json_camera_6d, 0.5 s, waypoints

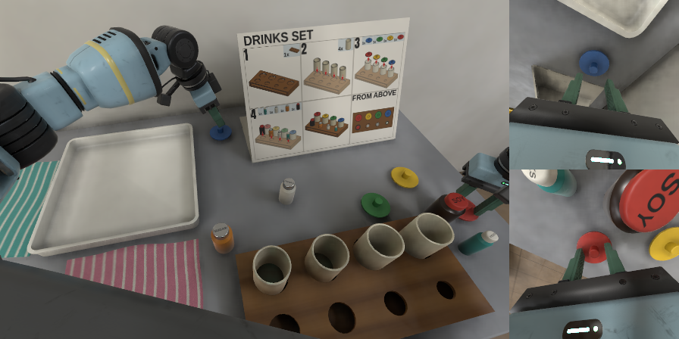R 473 78 528, 0 63 78, -85 -41 33, 38. L -102 -145 649, 28 48 83, -39 -73 56, 41. Base. Head 12 52. Camera 487, 0 -62 -79
{"right": {"position": [0.473, 0.078, 0.528], "rotation": [-0.526, 0.662, -0.534, -0.850, -0.412, 0.327], "gripper": 0.038}, "left": {"position": [-0.102, -0.145, 0.649], "rotation": [-0.878, 0.478, 0.014, -0.391, -0.734, 0.556], "gripper": 0.041}, "base": [0.000, 0.000, 0.000], "head": [0.210, 0.906]}

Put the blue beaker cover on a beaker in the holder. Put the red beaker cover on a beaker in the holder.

{"right": {"position": [0.474, 0.078, 0.528], "rotation": [-0.526, 0.661, -0.534, -0.850, -0.412, 0.327], "gripper": 0.038}, "left": {"position": [-0.100, -0.127, 0.669], "rotation": [-0.875, 0.483, 0.020, -0.391, -0.732, 0.558], "gripper": 0.037}, "base": [0.000, 0.000, 0.000], "head": [0.212, 0.906]}
